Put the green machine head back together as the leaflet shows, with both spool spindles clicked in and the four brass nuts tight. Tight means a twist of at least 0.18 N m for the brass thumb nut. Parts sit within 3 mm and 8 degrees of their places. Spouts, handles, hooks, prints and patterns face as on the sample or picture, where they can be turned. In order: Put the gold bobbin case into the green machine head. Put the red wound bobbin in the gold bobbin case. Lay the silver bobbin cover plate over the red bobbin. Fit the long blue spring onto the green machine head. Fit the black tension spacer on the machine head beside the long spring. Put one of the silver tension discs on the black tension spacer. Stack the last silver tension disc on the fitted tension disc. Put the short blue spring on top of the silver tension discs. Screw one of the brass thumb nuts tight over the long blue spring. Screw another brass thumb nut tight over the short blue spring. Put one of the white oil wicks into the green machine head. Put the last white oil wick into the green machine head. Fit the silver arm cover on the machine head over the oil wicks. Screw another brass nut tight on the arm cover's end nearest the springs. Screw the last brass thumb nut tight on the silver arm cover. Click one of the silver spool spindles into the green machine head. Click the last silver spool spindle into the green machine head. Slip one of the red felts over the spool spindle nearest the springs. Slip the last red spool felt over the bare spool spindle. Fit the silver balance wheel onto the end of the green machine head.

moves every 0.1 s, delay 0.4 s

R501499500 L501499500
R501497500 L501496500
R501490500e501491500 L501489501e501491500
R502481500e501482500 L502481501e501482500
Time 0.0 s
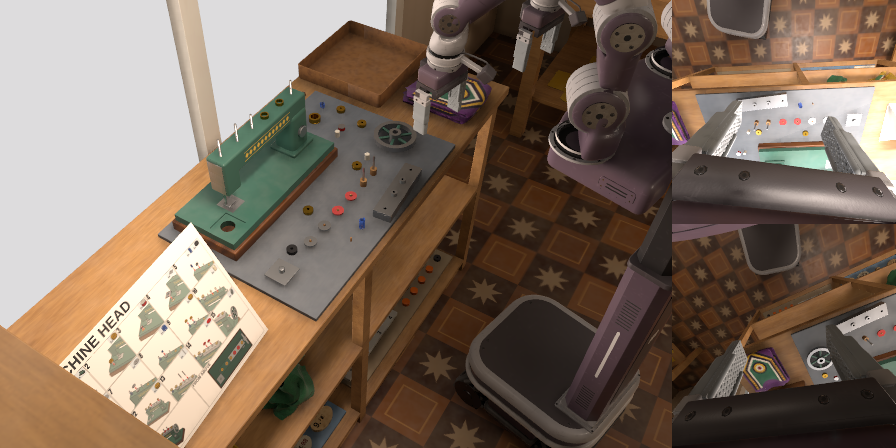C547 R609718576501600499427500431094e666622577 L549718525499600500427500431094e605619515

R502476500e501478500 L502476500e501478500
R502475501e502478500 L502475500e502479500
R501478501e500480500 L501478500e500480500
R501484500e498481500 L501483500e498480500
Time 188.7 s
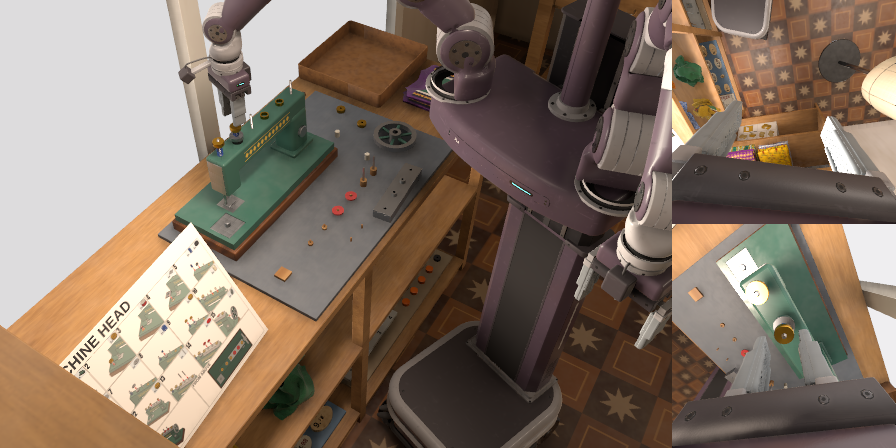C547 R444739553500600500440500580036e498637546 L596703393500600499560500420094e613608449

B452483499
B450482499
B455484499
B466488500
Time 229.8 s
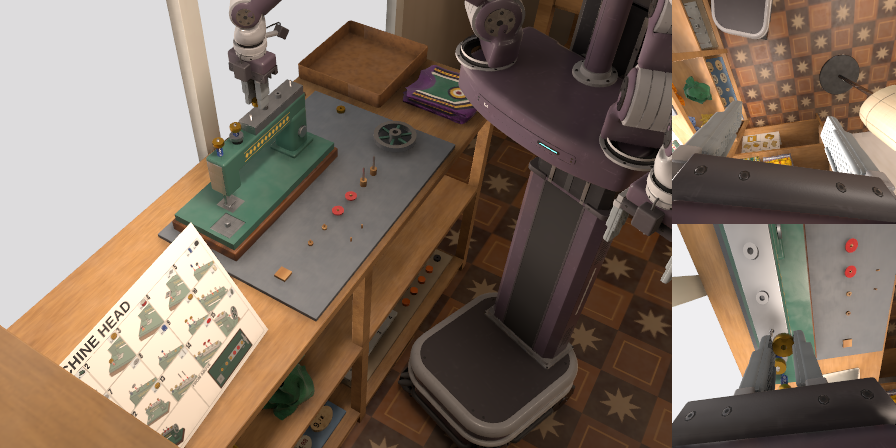C547 R454737563501600500584499445024e513639565 L614703421500600499560500420094e632610478

hold
hold
hold
hold
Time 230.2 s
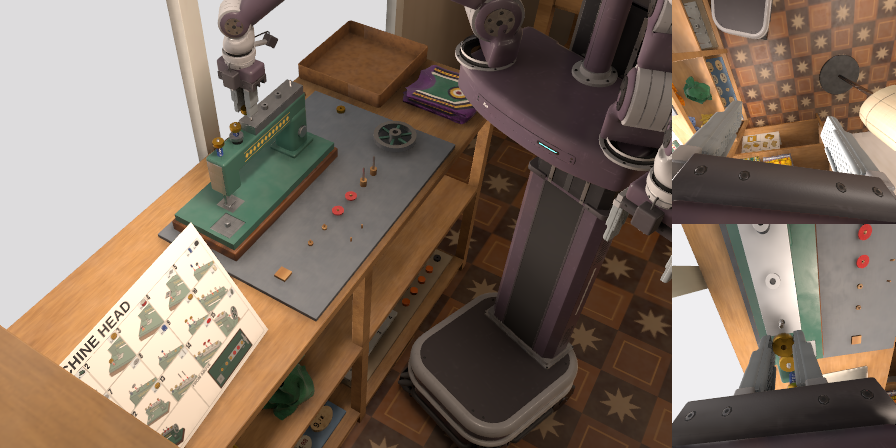C547 R450741562500600500584500445024e509646564 L614703421500600499560500420094e632610478

hold
hold
R503498501
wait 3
R501499501
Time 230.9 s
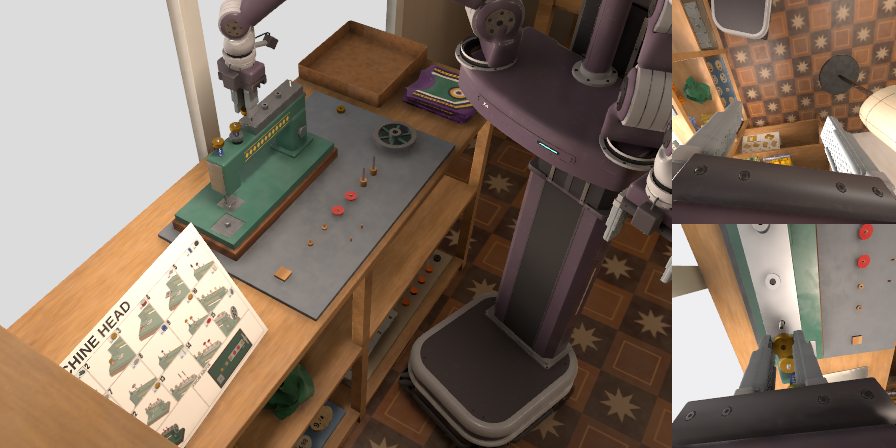C547 R449741562500600500584500445024e508647564 L614703421500600499560500420094e632610478

R502500503
R503501504
R503502505500501501500
R503501505
R503501504
R503502503
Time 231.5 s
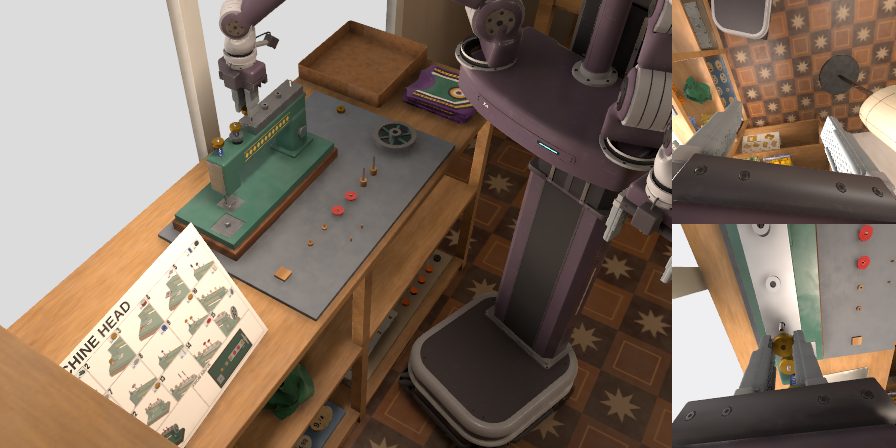C547 R450741563500600500584500445024e509646564 L614703421500600499560500420094e632610478

R502503501
R501503500
R501503500
R502503500
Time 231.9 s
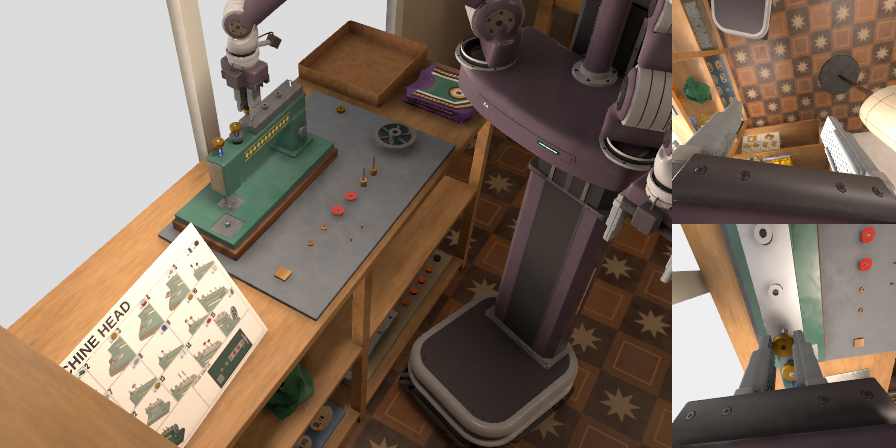C547 R451742565499600500583500444024e509646566 L614703421500600499560500420094e632610478

R502503500
R501498500
hold
hold
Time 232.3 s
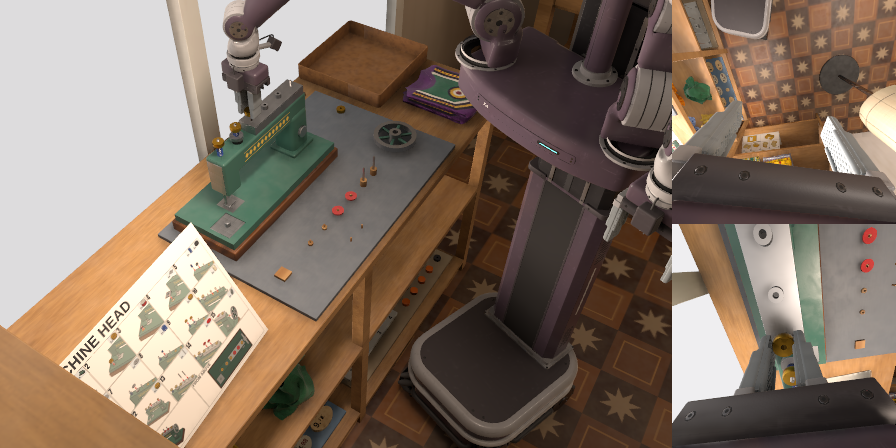C547 R451744565500600500583500444024e508647566 L614703421500600499560500420094e632610478

hold
hold
R502499501
hold
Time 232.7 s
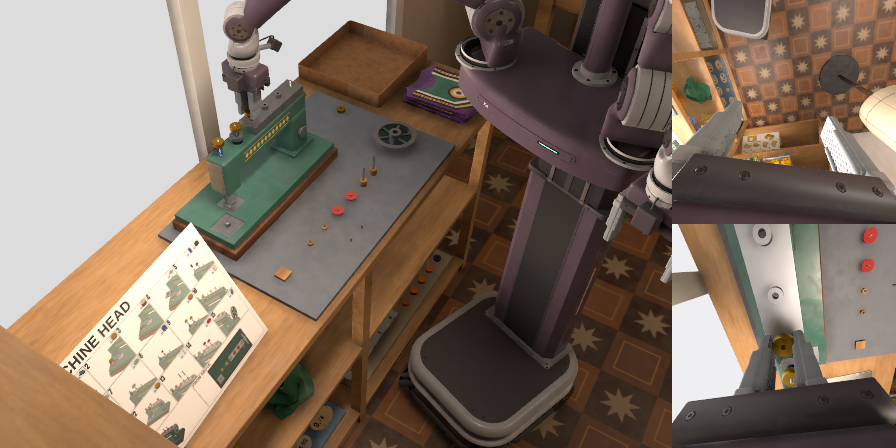C547 R451745565500600500583500444024e508647566 L614703421500600499560500420094e632610478

R502499500
R503500500
hold
R502500500
hold
R502500500
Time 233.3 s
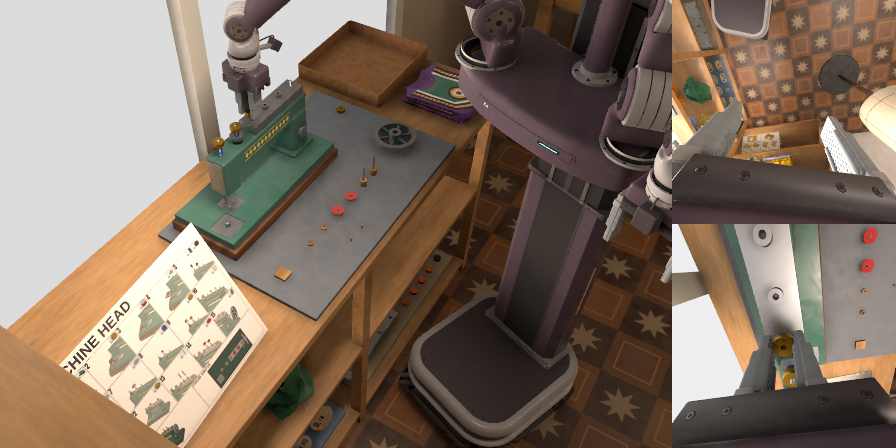C547 R451745565499600500583500444024e508647566 L614703421500600499560500420094e632610478

hold
hold
hold
R502500500
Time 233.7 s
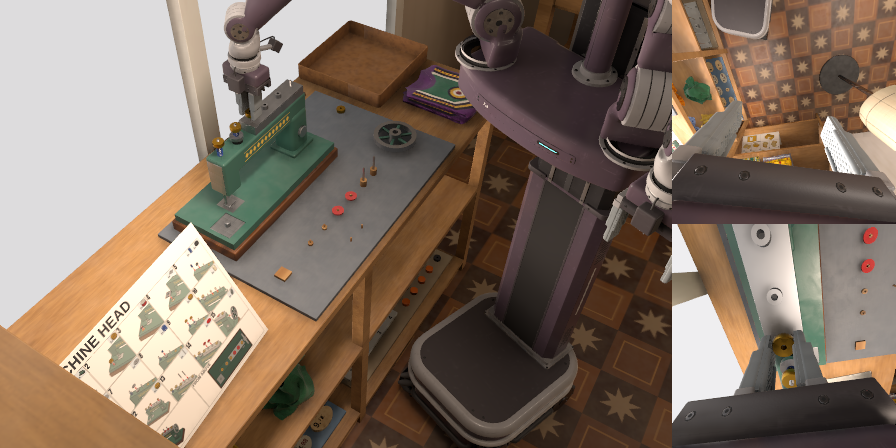C547 R451745565499600500583500444024e509647566 L614703421500600499560500420094e632610478

R502502500
R502503500
R502503500
R502503501
R502502501
R502500500
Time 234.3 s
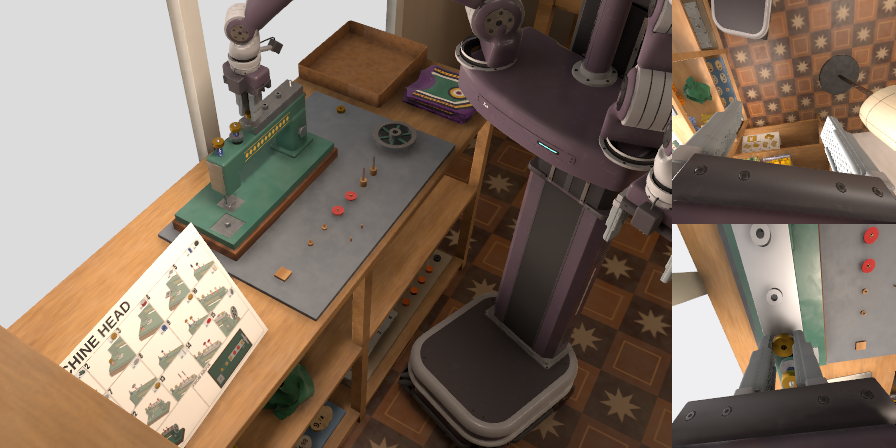C547 R451746565499600500583501444024e508648566 L614703421500600499560500420094e632610478

R502500500
hold
hold
R502500500500508500504
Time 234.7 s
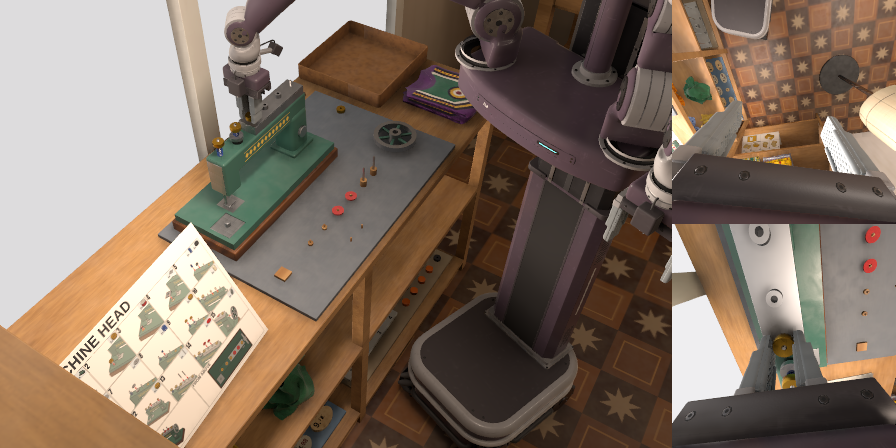C547 R451747565499600500583500444024e508649566 L614703421500600499560500420094e632610478

R502500500500527500500
R502500500499544500500
R502500500499550500500
R502500500499551500500
R502500500499551500500
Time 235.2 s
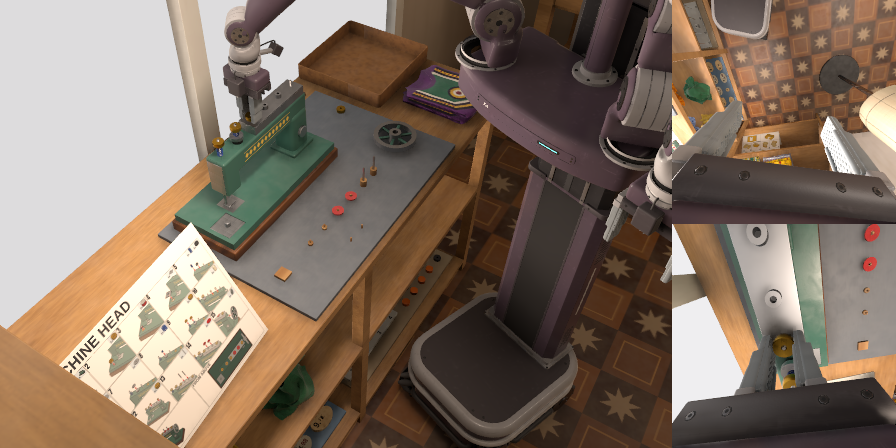C547 R451747565500600500580500440024e508649566 L614703421500600499560500420094e632610478

R502500500499551501500
R502499500499551501500
R502500500499550500500
R502500500499550500500
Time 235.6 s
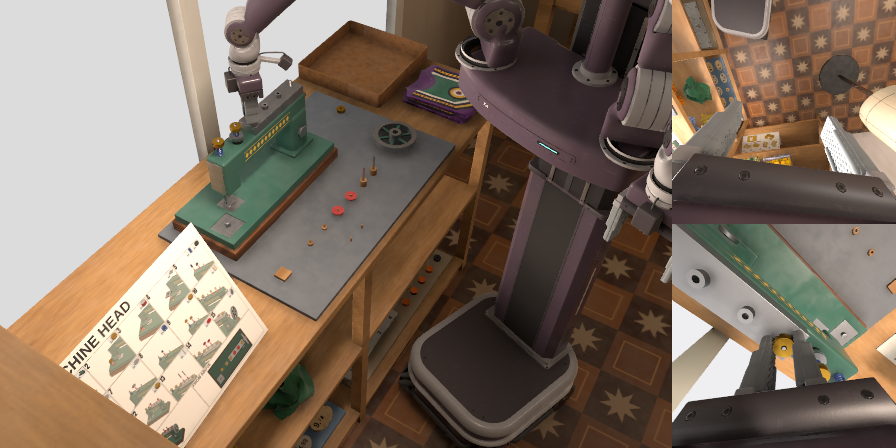C547 R451747565500600500522500402024e508649566 L614703421500600499560500420094e632610478

R502500500499551500500
R502499500499551500500
R502500500499551501500
R502500500498551501500
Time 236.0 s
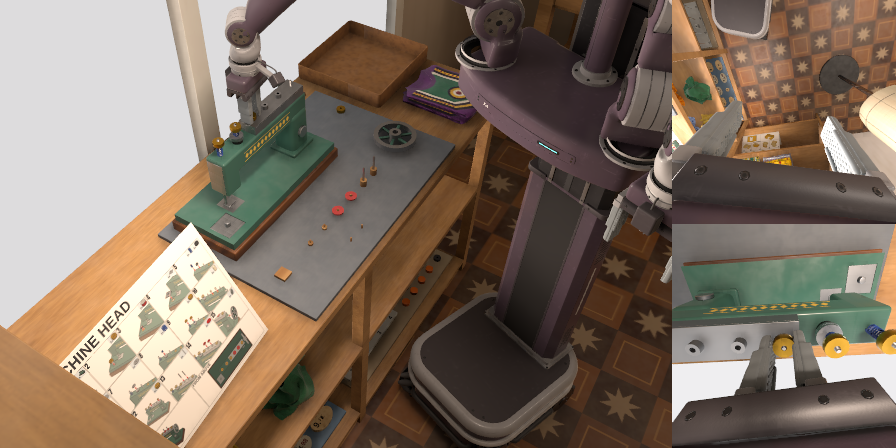C547 R451748565499600500448500415024e508649566 L614703421500600499560500420094e632610478

R502500501498550501500
R502499501499550501500
R502500501499551500500
R502500500499551501500
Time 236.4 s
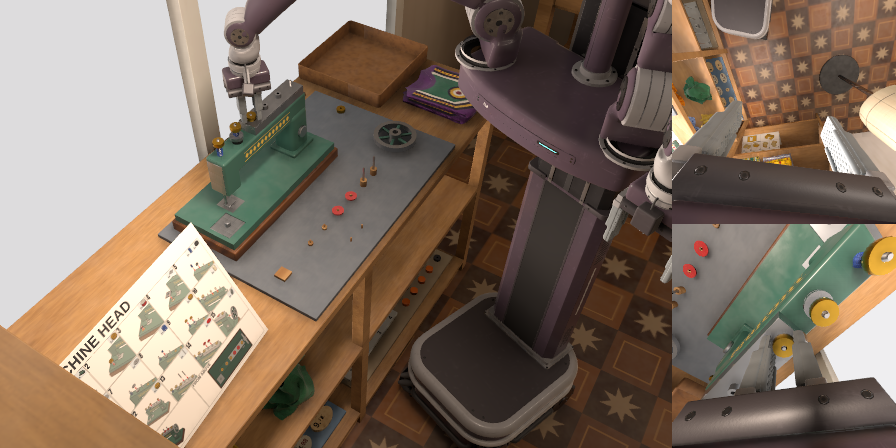C547 R451748565500600501403500476024e508649565 L614703421500600499560500420094e632610478

R502499500499550501500
R502499500499550500500
R502499500500543500500
R502499500500523500500
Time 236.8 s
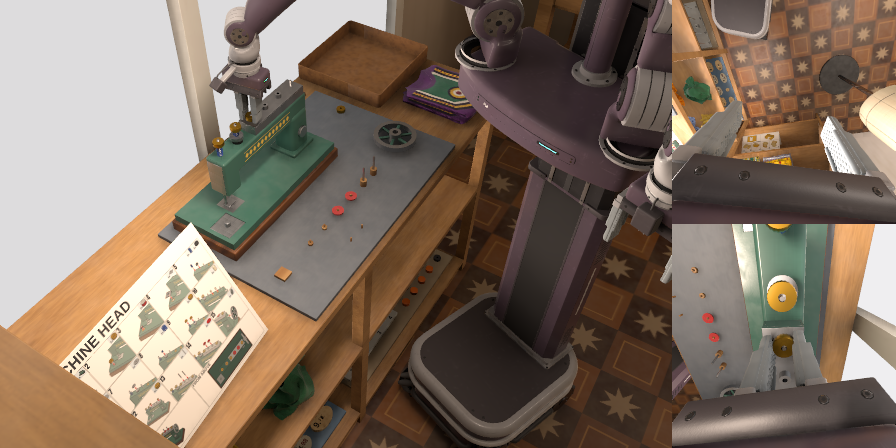C547 R451748565500600500409500542024e508649566 L614703421500600500560500420094e632610478

R502499500500507500500
hold
hold
R502499500500499500510
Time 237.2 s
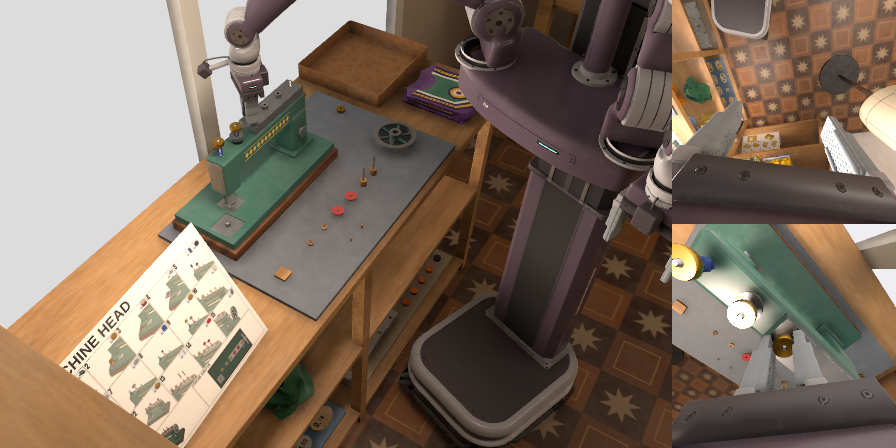C547 R451748565499600500463500593024e508649566 L614703421500600499560500420094e632610478

hold
hold
hold
R501499500500491500500
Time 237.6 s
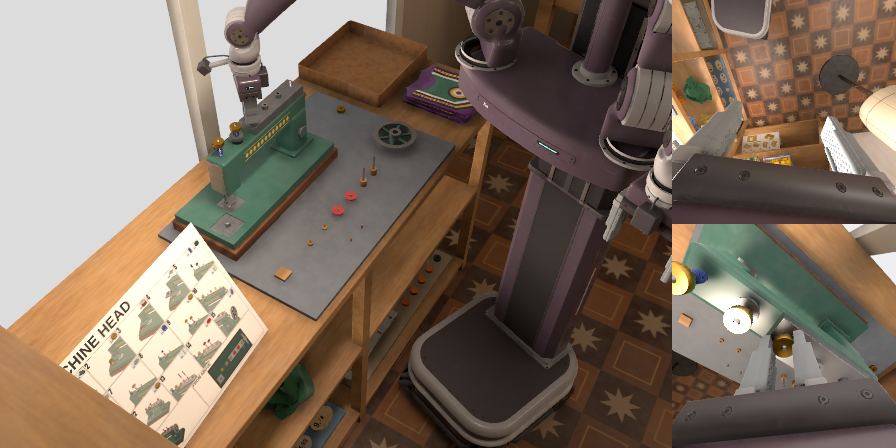C547 R451748565499600500475500597024e508649566 L614703421500600499560500420094e632610478

R501499501500470500500
R501499501500452500500
R501499500501446500500
R501499500501445500500
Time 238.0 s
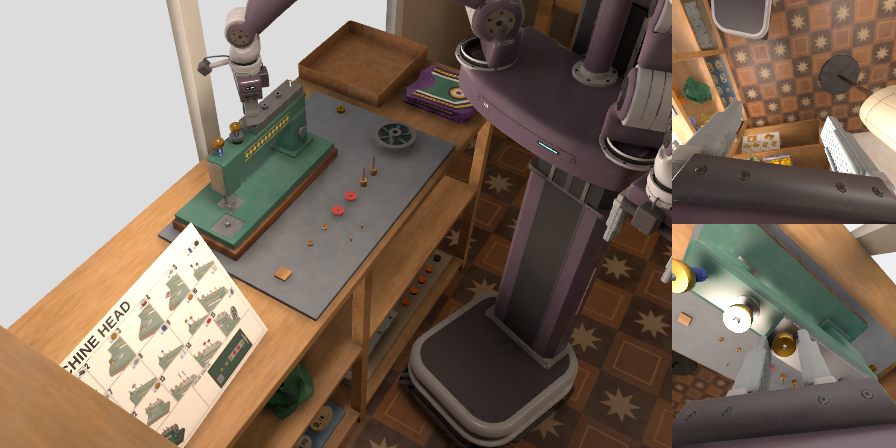C547 R451748565500600500475500597034e508649566 L614703421500600499560500420094e632610478

R501498500501446500500
R502499500501446500500
R502499500500445500500
R502499500500445499500
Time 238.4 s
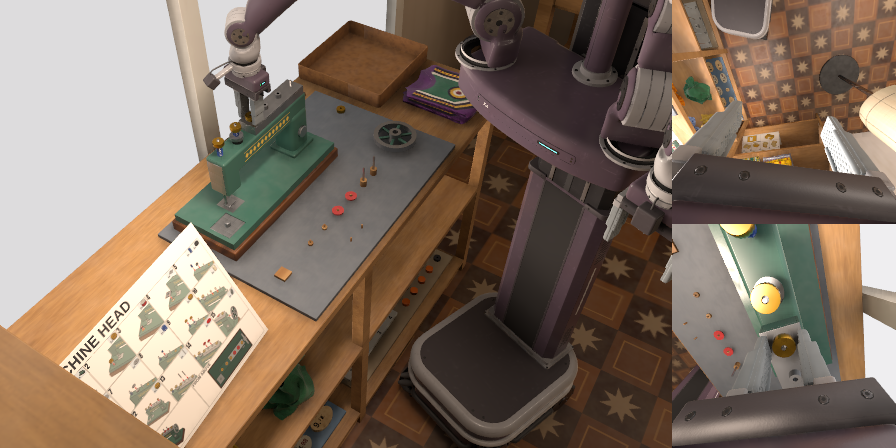C547 R451748565500600500417500556034e508649566 L614703421500600499560500420094e632610478

R501499500501445499500
R501499500501445500500
R501499500501445500500
R501499500501445500500
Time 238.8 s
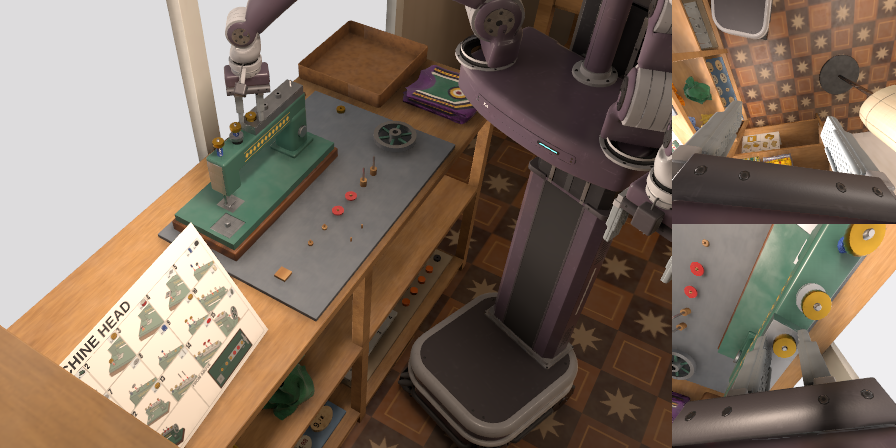C547 R451748565499600500403499476034e508649566 L614703421500600499560500420094e632610478

R502499500501446500500
R502498501501446500500
R501499501501445499500
R501499500501445499500
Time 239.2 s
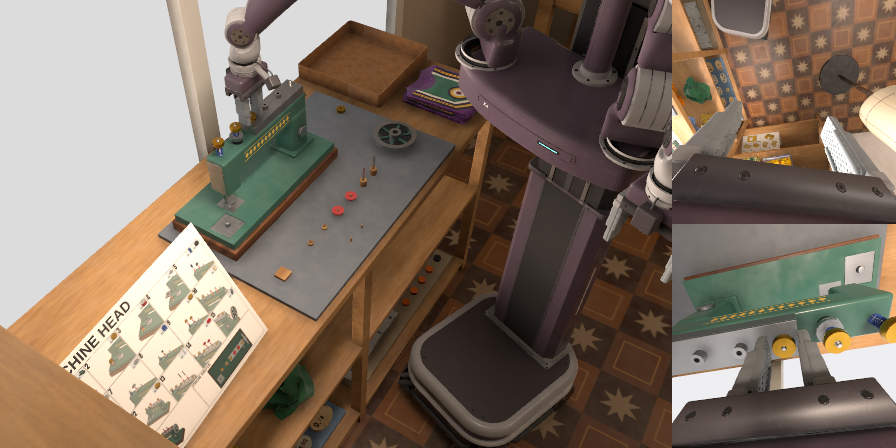C547 R451748565499600500454500411034e508649566 L614703421500600499560500420094e632610478

R501499500500446500500
R501499500500445500500
R501499500501445500500
R501498500501445500500
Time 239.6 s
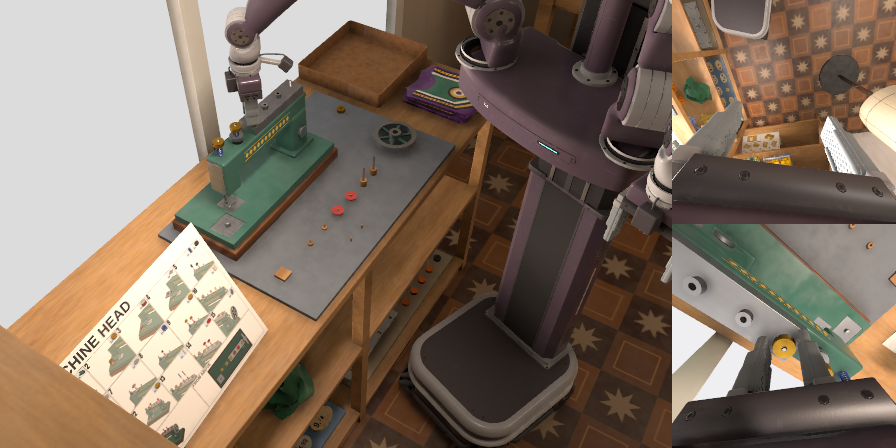C547 R451748565500600500534500406034e508649566 L614703421500600499560500420094e632610478

R502498500501445500500
R502499500501445500500
R501499500501445500500
R501499500501446500500
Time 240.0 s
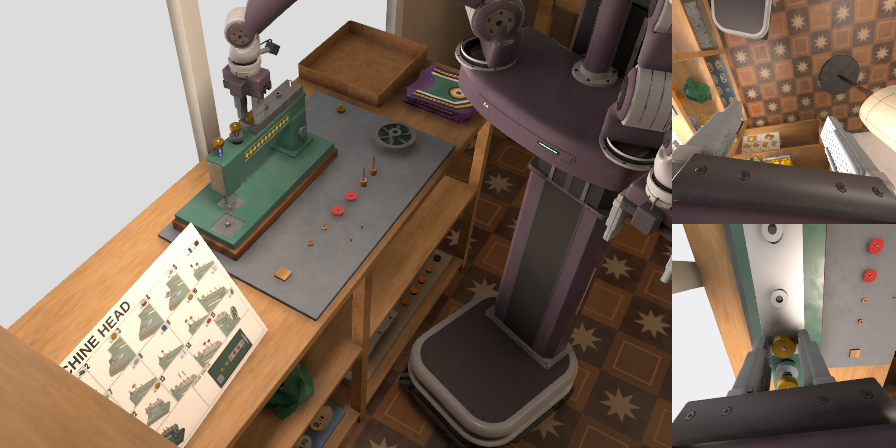C547 R451748565500600500593500463034e508650566 L614703421500600499560500420094e632610478

R501499500501445500500
R501499501500454500500
R501499501500476500500
R501499500500493500500
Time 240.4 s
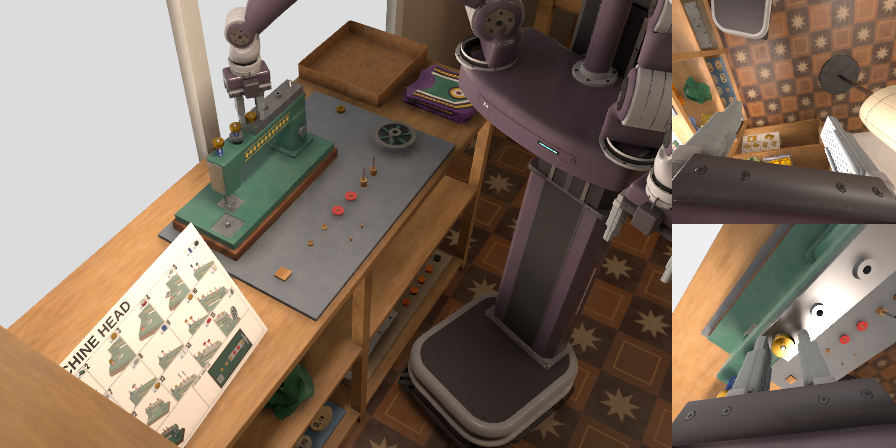C547 R451748565500600500590500544034e508650566 L614703421500600499560500420094e632610478

hold
R502498500500500500477
hold
hold
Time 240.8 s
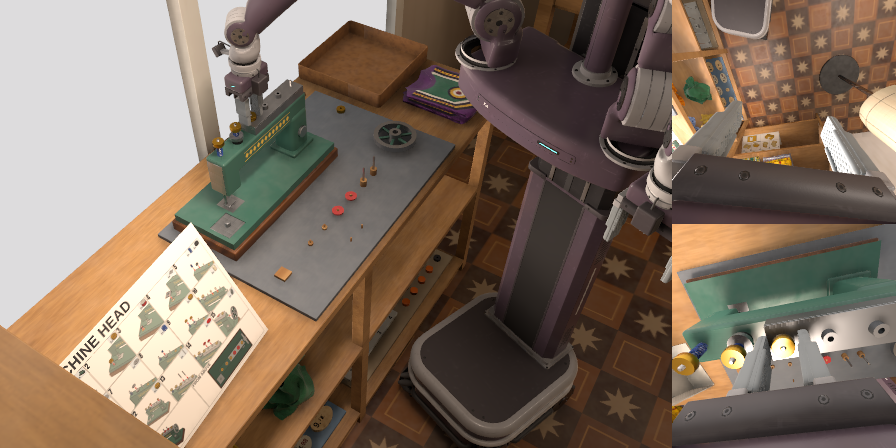C547 R451748565500600500555500583034e508650566 L614703421500600499560500420094e632610478

hold
R501499500500509501495
R501499500500531501500
R501499500499548500500
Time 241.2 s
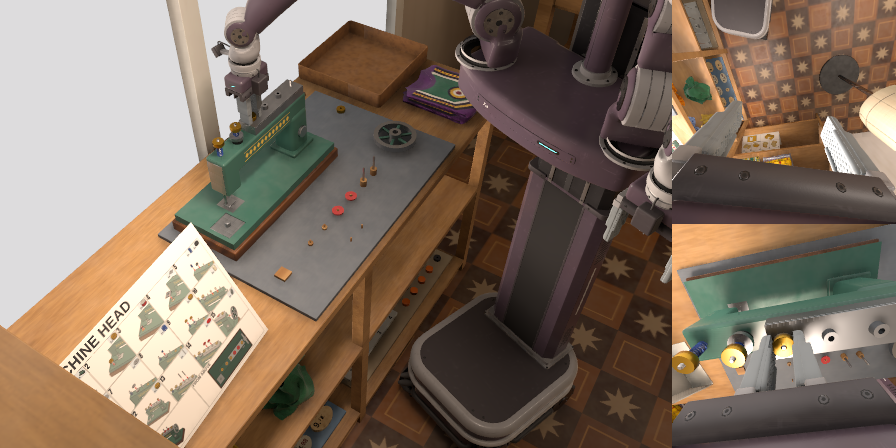C547 R451748565500600500554500584023e508650566 L614703421500600499560500420094e632610478

R501499501499554500500
R501499501499555501500
R502499501499554501500
R502499501499555501500
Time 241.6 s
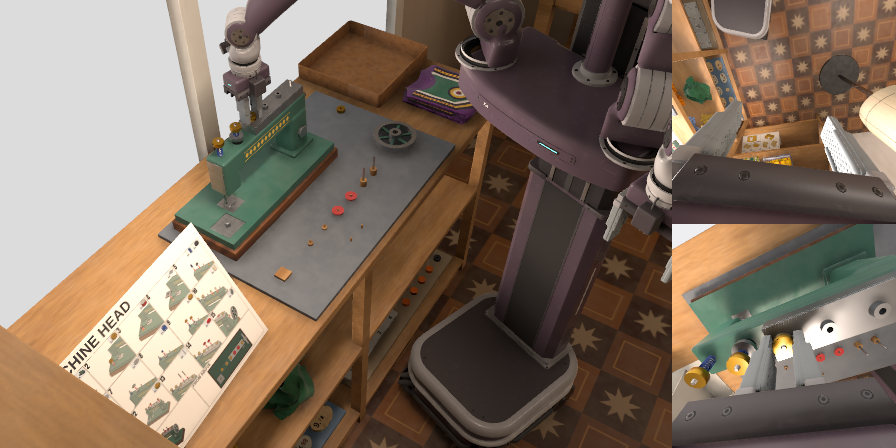C547 R451748565500600500578500563024e508649565 L614703421500600499560500420094e632610478

R502499501499555501500
R502499501499555501500
R502499501499555500500
R502499500499555500500
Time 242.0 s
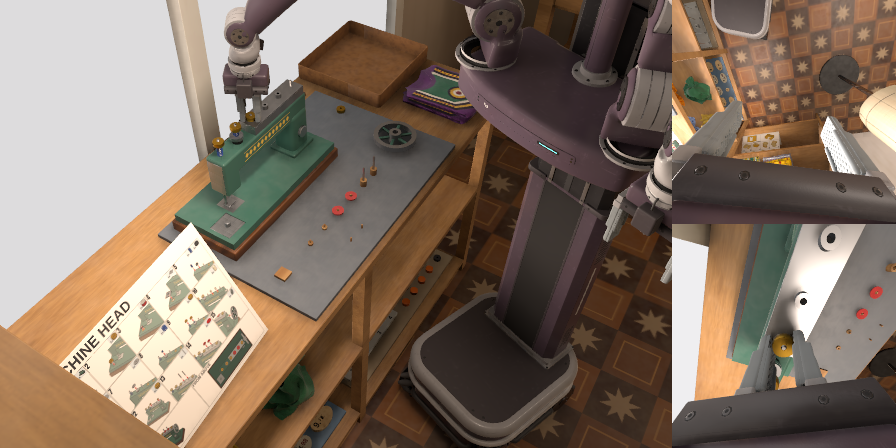C547 R451748565500600500599500485024e508650566 L614703421500600500560500420094e632610478

R502499500499555500500
R502499500499554500500
R502499500499555501500
R502499500499555501500
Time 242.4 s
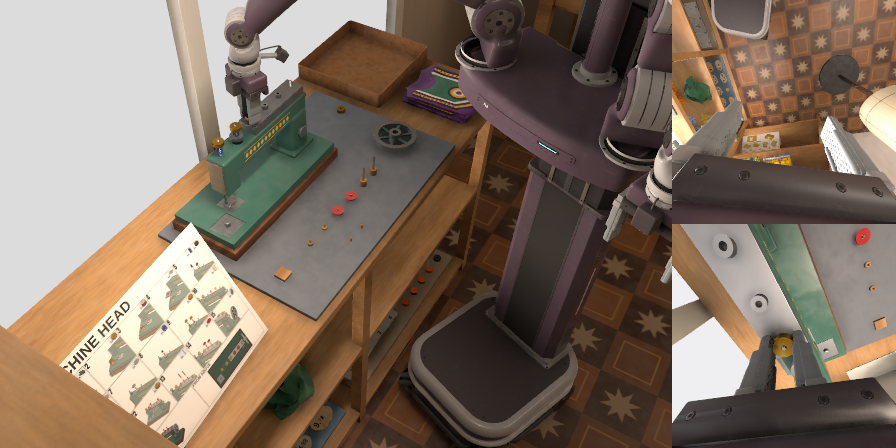C547 R451748565500600500555500416024e508650566 L614703421500600499560500420094e632610478

R502499500499555500500
R502499500498555501500
R502499500498555501500
R502498500499554501500
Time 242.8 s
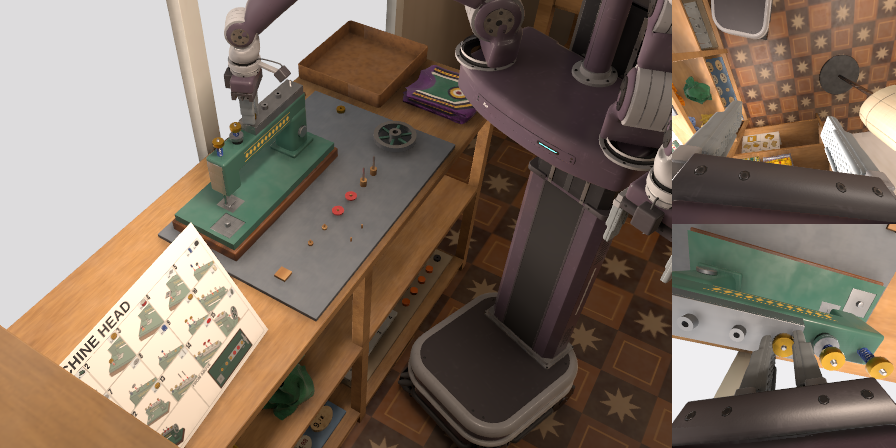C547 R451748565499600501474500403024e508650566 L614703421500600499560500420094e632610478

R502498500499554501500
R502498500499555501500
R502498500499555501500
R502498500499555501500
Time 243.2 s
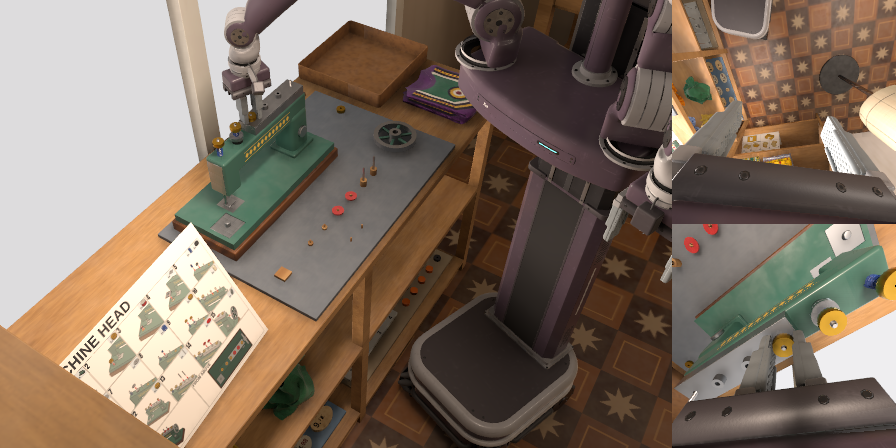C547 R451748565500600500411500454024e508650566 L614703421500600499560500420094e632610478

R502498500499555501500
R502498500499555501500
R501498500499555501500
R501498500499546501500
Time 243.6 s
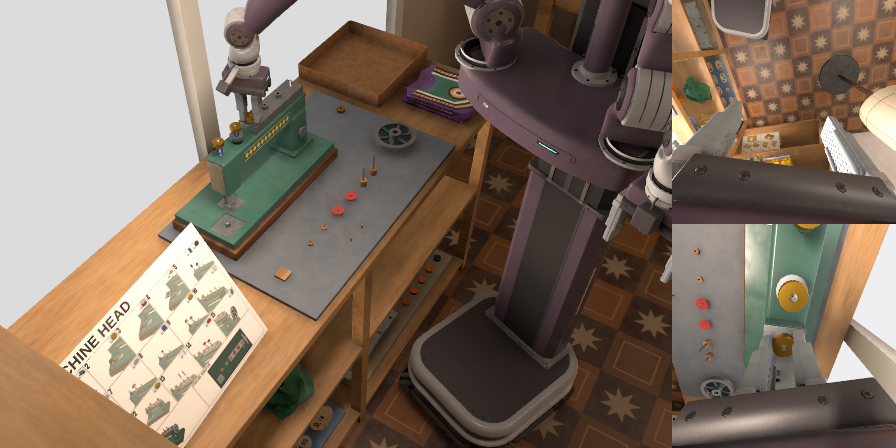C547 R451748565500600500406500535024e508650566 L614703421500600499560500420094e632610478

R501498500500524501500
R501498500500507500500
hold
hold
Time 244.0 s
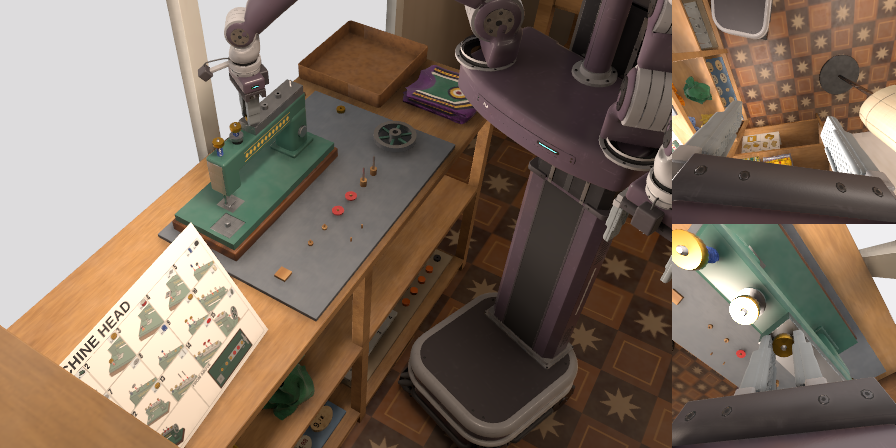C547 R451748565500600500462500593024e508650566 L614703421500600499560500420094e632610478

R501498500500500501510
hold
hold
hold
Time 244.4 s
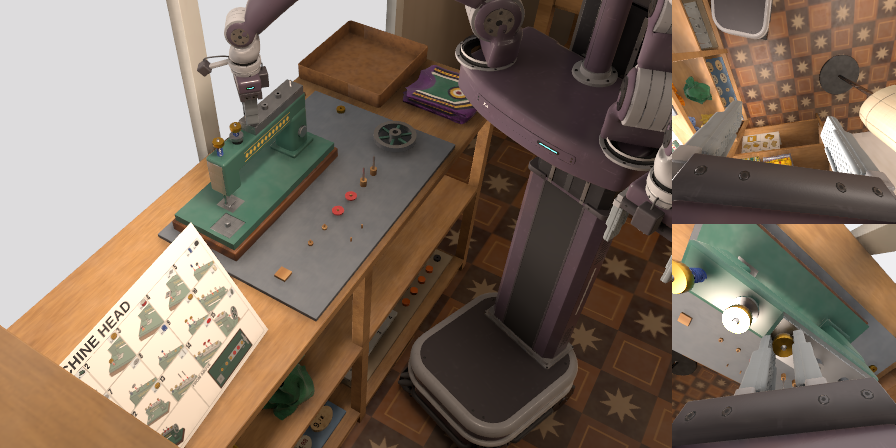C547 R451748565500600500475500597024e508650566 L614703421500600499560500420094e632610478

R501499500500491500500
R501499500500470500500
R502499500501452499500
R502499500501446500500
R501499500501445500500
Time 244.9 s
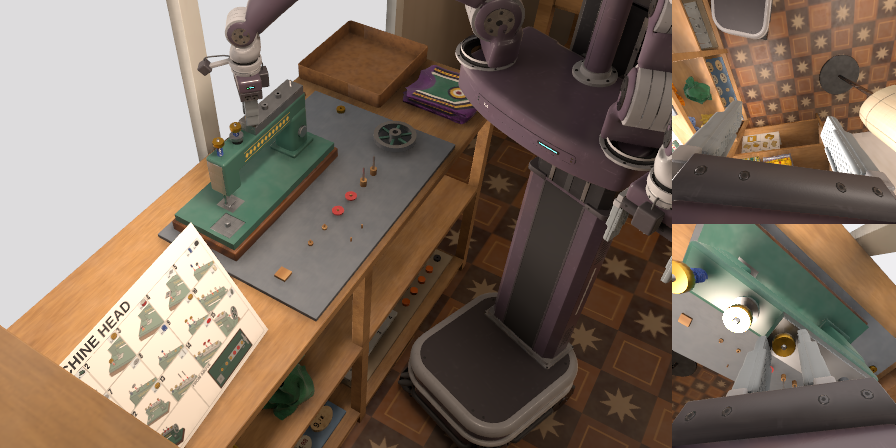C547 R451748565499600500475500597034e508650566 L614703421500600499560500420094e632610478

R501499501501445500500
R501499500500445499500
R502499500500445499500
R502499500501445500500
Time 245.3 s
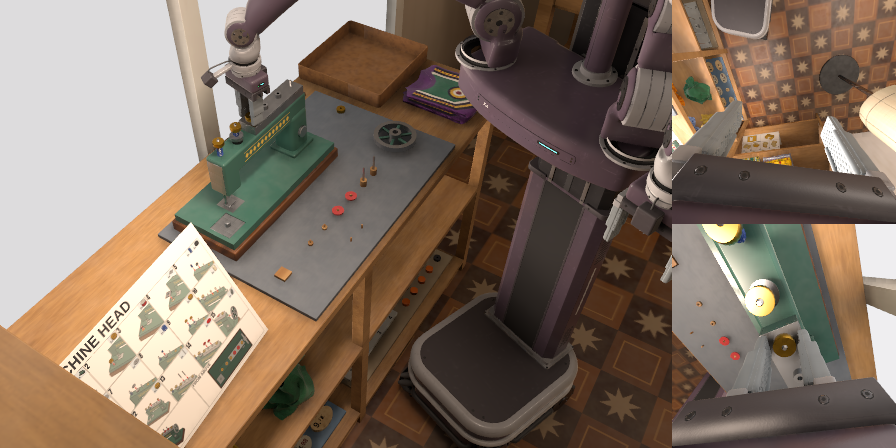C547 R451748565499600500423499564034e508650566 L614703421500600499560500420094e632610478

R501498500501445500500
R501498500501446500500
R501499501501446500500
R501499501501445500500
